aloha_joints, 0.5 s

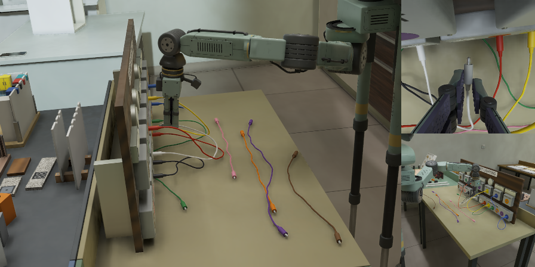R joints -54 107 90 86 -104 -85 -24, 806 95 116, 11 -1 -99, -14 -99 0, 11. Torso joints 619. Base. Camera 837 1567 723, -7 -91 -41, -99 11 -7
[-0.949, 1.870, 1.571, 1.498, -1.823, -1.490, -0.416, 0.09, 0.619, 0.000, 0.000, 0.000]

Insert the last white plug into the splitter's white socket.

[-0.915, 1.813, 1.649, 1.492, -1.756, -1.416, -0.561, 0.00, 0.618, 0.000, 0.000, 0.000]
